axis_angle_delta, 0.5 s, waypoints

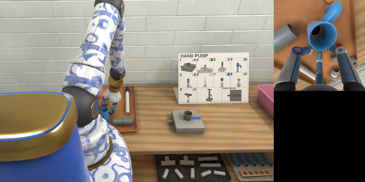R 467 -20 797, 8 24 -97, 84 51 20, 15, tips 0 -15 146, 13 8 146, -14 9 147. Base. Camera -340 -145 1442, 84 -3 -54, -4 -100 -1

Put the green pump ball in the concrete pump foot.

position: -1.2 -5.0 11.0; rotation: -0.45 -0.58 -0.68 17.5; gripper: 0.0; thumb: 0.0 0.9 -0.5; index: -1.1 -0.7 -0.6; middle: 1.3 -0.9 -0.7
base: 0.0 0.0 0.0
